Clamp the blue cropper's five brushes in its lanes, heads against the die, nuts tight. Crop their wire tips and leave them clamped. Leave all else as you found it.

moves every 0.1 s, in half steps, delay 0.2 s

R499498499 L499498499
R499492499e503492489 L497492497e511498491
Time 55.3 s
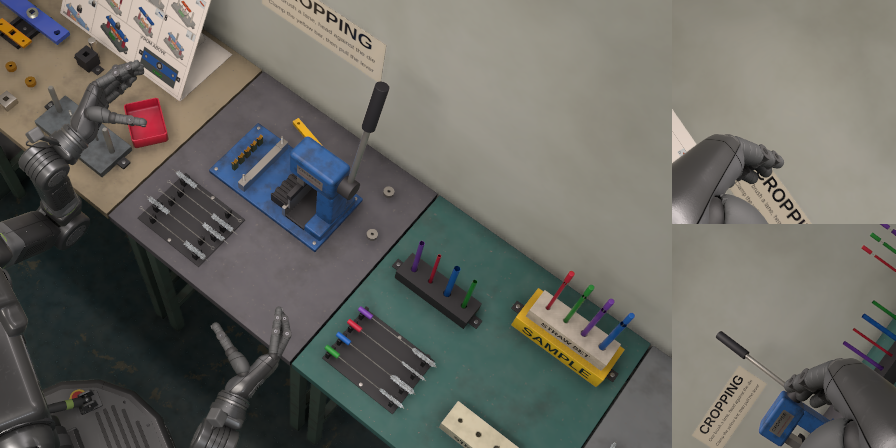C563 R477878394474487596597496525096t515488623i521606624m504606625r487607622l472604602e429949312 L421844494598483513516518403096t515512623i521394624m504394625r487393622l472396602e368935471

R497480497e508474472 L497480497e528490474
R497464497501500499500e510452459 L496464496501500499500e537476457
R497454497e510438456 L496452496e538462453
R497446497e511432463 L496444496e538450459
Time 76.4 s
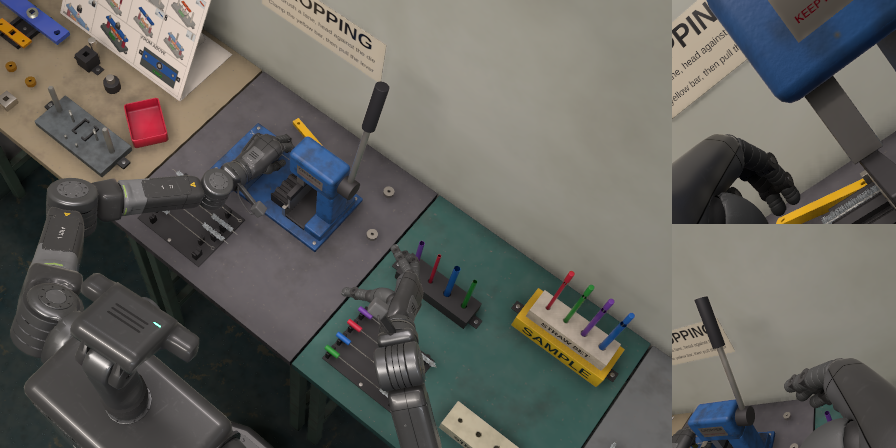C563 R532851408446554565575495566096t515488623i521606624m504606625r487607622l472604602e557878302 L488929513543581540442559443015t515468624i524437625m506438625r491460566l479461560e383875452

L456482476493568524500
L457484475494566525500e500450514
L456486473497566528500
R500498497 L455488472502564530500
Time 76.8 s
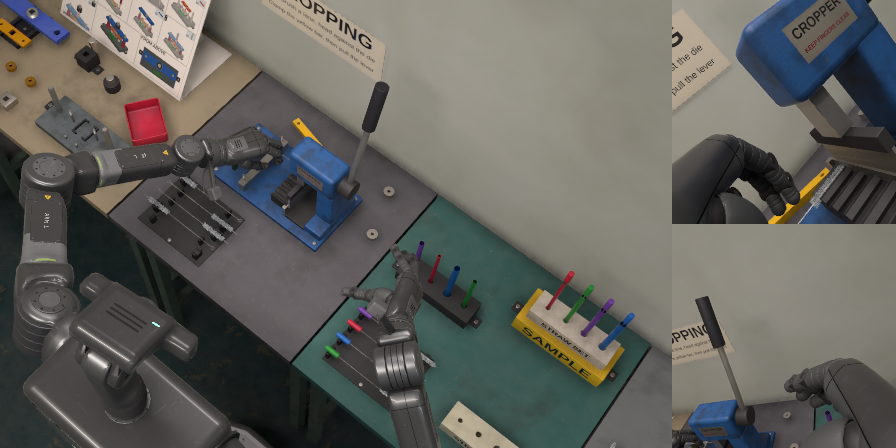C563 R531851408447554565575495566096t515488623i521606624m504606625r487607622l472604602e557878302 L479926507542589516414545476015t515468624i524437625m506438625r491460566l479461560e379862456

L457490472504564530500
L456492471507566530500
L456492471510564530500
L455496469514562531500
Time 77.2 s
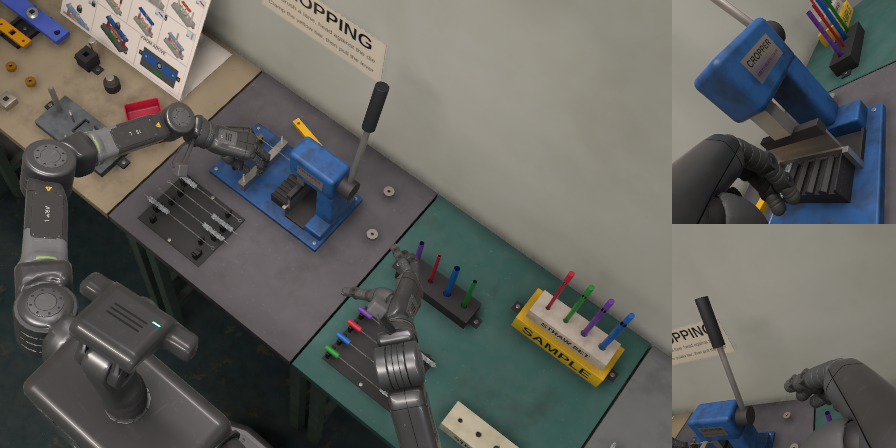C563 R532851408447554565575495566096t515488623i521606624m504606625r487607622l472604602e557878302 L469925501526596502405525520015t515468624i524437625m506438625r491460566l479461560e384856458

L455498469517562531500
L455498466519562530500
L455500466523562528500
L453504468524562524500
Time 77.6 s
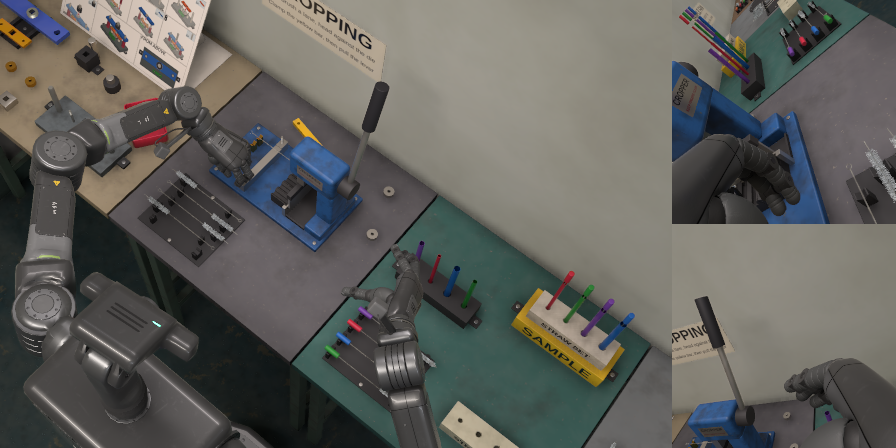C563 R532851408447554565575495566096t515488623i521606624m504606625r487607622l472604602e557878302 L459924495507600505421502561015t515468624i524437625m506438625r491460566l479461560e388851460

L450508468524564521500
L450510468524562518500
L450510468524562513500
L450514468524564510500
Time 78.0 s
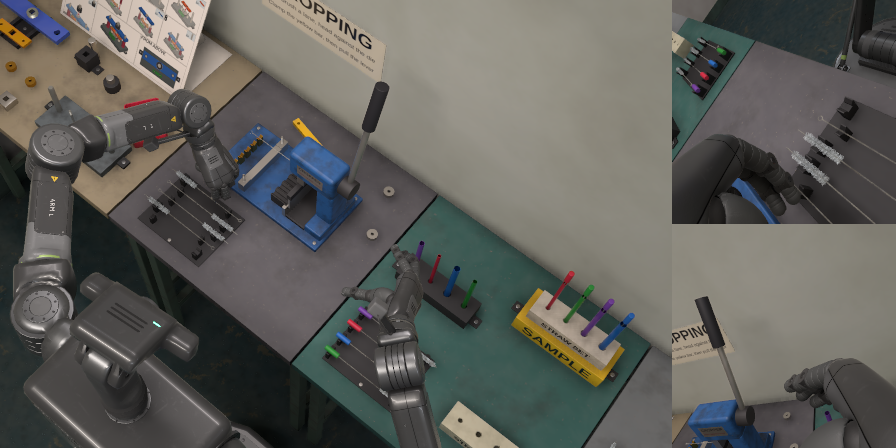C563 R532851408447554565575495566096t515488623i521606624m504606625r487607622l472604602e557878302 L448926490497597523457478588015t515468624i524437625m506438625r491460566l479461560e384846459

L449516469523566506500e460484492
L450518471523566503500
L450520473521566498500
L450522473520564497500
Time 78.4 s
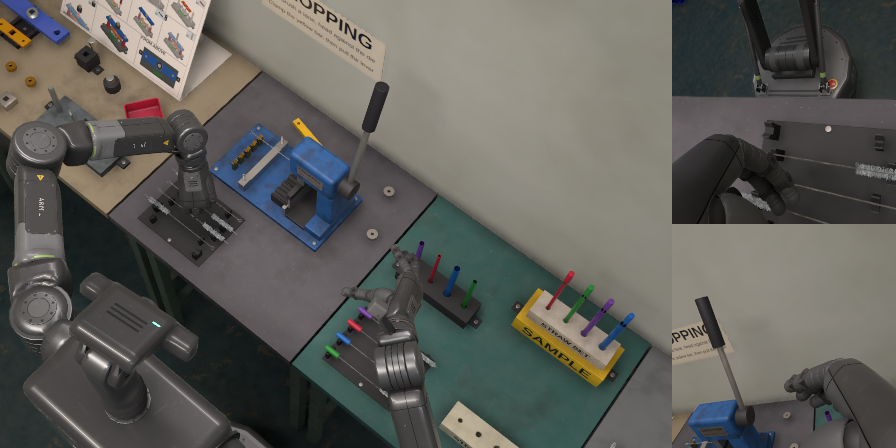C563 R532851408447554565575495566096t515488623i521606624m504606625r487607622l472604602e557878302 L438929484507592540503460592015t515468624i524437625m506438625r491460566l479461560e375843458

L452522475520562497500
L457522478520556497500
L469524483513542499500
L483528489507522499500
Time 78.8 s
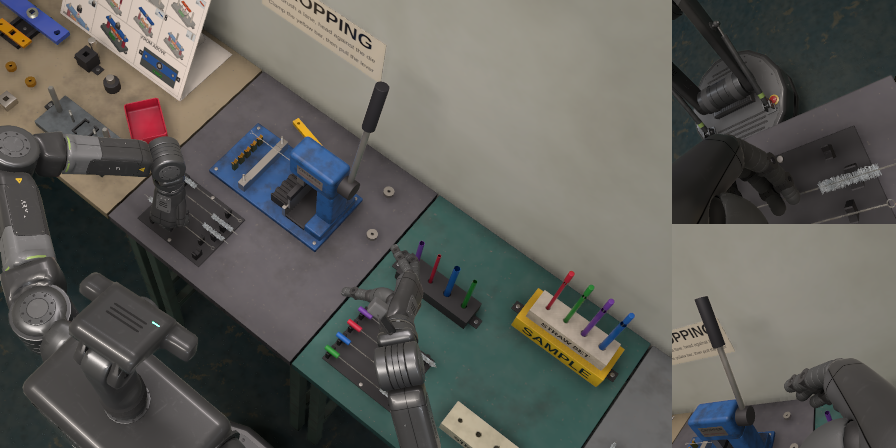C563 R532851408447554565575495566096t515488623i521606624m504606625r487607622l472604602e557878302 L429934479528585545541447574015t515468624i524437625m506438625r491460566l479461560e363844453

L494524494503508500500
hold
hold
hold
